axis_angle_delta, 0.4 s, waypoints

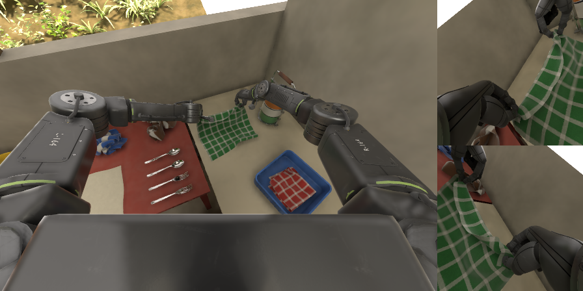R 696 -113 928, 13 5 -99, 68 72 13, 0, tips 14 36 102, 19 48 105, 5 46 104, -8 36 47, -18 35 43. L 611 97 928, 13 5 -99, -99 3 -13, 0, tips 14 -39 102, 20 -44 104, 6 -46 105, -9 -36 47, -18 -35 43. Base. Head 0 60. Camera 122 0 1496, 50 0 -87, 0 -100 0

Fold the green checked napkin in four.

right position: 0.6 0.2 0.2; rotation: 0.61 -0.71 -0.35 2.1; gripper: 0.0; thumb: 0.1 1.0 -0.5; index: -0.1 -0.8 -0.3; middle: -0.1 -0.6 -0.3; ring: 0.0 -0.1 0.1; little: 0.1 -0.1 0.1
left position: 0.7 0.3 0.2; rotation: 0.42 -0.81 0.42 1.8; gripper: 0.0; thumb: 0.0 -1.1 -0.5; index: -0.2 0.5 -0.3; middle: -0.1 0.6 -0.3; ring: 0.1 0.1 0.0; little: 0.1 0.1 0.1
base: 0.0 0.0 0.0
head: 0.1 0.0
